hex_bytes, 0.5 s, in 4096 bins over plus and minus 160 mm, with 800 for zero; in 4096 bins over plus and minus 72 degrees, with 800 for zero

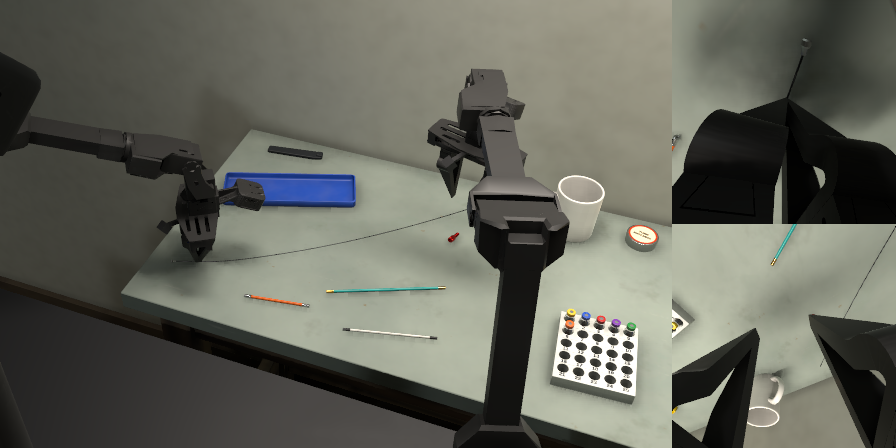R 223 813 1009, -1 100 1, -80 -1 60, 42. L -214 964 1018, -1 100 -1, -24 1 97, 0. Camera 984, 1 66 75, 100 -2 0

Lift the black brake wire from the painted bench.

65BCBBB51833812AF58B5A7C9E78268068048EFFFF
